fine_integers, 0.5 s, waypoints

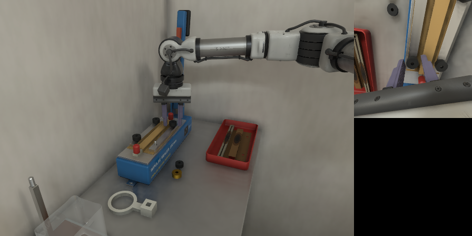R 827 -59 97, 0 0 -100, 73 68 0, 34. Base. Camera 345 405 428, 64 -64 -43, -71 -71 0
82743,-5920,9665,12476,28818,39,3433,0,0,0

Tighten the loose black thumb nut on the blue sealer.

82763,-5858,9684,12829,28665,39,1433,1,0,2
